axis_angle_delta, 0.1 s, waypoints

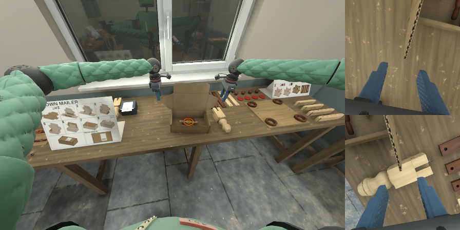R 804 -346 204, 1 9 -100, 100 -3 0, 44. L 819 92 203, 0 -9 -100, -100 3 0, 44. Base. Head 0 43. Camera 148 -2 663, 73 0 -69, 0 -100 0

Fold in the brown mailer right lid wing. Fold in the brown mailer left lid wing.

right position: 0.0 2.9 -0.8; rotation: 0.02 0.24 -0.97 0.9
left position: -0.2 -2.8 -0.8; rotation: 0.72 0.66 -0.21 0.1
base: 0.0 0.0 0.0
head: 0.5 -0.4
